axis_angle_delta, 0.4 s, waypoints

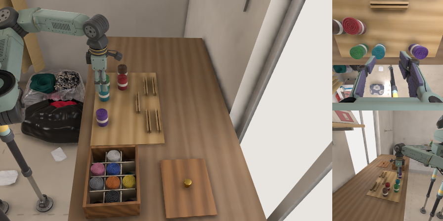R 522 207 131, 0 -1 -100, 0 -100 1, 60. Base. Camera 627 -676 887, 13 68 -72, 99 -10 8

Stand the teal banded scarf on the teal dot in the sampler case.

position: 0.0 3.0 -1.4; rotation: 0.94 -0.33 0.03 0.4
